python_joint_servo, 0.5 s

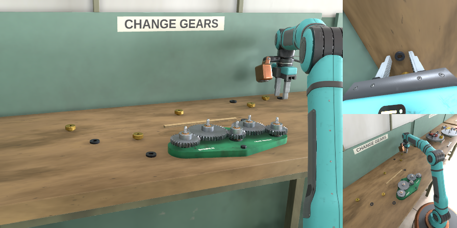R joints 37 25 73 0 82 -115, 739 -508 18, 0 0 -100, -98 21 0, 47. Base. Camera -344 660 408, 82 -49 -30, -51 -86 2
arm.servo_j([0.644, 0.440, 1.270, 0.002, 1.428, -2.008])
arm.gripper.move(0.047)
base.move(0.000, 0.000, 0.000)

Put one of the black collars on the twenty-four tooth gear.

arm.servo_j([0.643, 0.442, 1.279, 0.002, 1.419, -2.008])
arm.gripper.move(0.007)
